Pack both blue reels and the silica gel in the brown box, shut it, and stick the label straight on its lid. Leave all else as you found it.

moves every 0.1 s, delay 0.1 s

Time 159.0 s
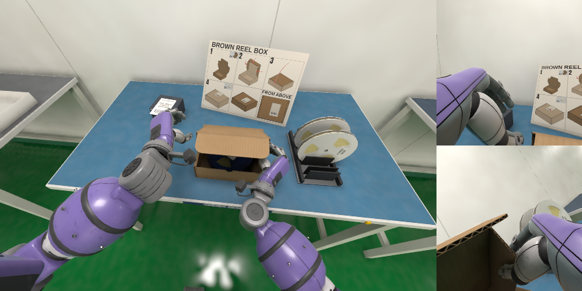C552 R538609338489521597591463518001t516537625i522554626m504551624r488552620e563606227 L474588342533570564541550424041t515481624i521425625m504425625r487424622e409593254

L527485502490510514500t500504500i500497500m500497500r500497500
L535492495490509514500e530494542
L541497490490509514500t500503500i500497500m500497500r500497500e537496539
L545499488490509514500e544496535
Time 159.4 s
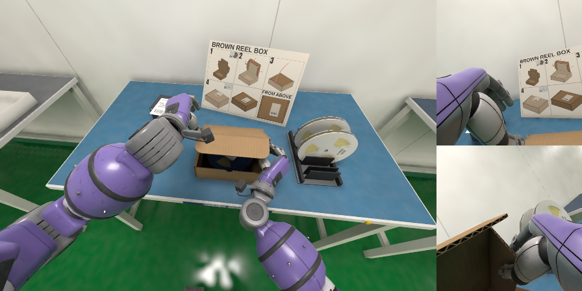C552 R538609338489521597591463518001t516537625i522554626m504551624r488552620e563606227 L485582343525584549520545413049t515485624i521421625m504421625r487421622e417590272

L545500487490509514500t500502500i500498500m500498500r500498500e546495530
L541502488491508513500e543493525
L535506489492507511500e536494518
L528509491493506508500
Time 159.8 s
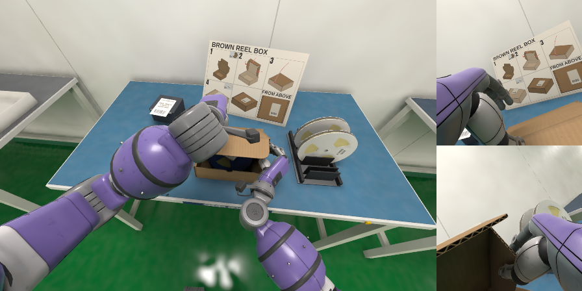C552 R538609338489521597591463518001t516537625i522554626m504551624r488552620e563606227 L505583336511594532499533405054t515488624i522419625m504419625r487418622e439587287

L521511494495505506500
Rt499508497i498490496 L516512495496504505500
Rt499503499i499497499 L511510496497502504500
R499502500t500499500i500501500m500501500 L507507498498501502500
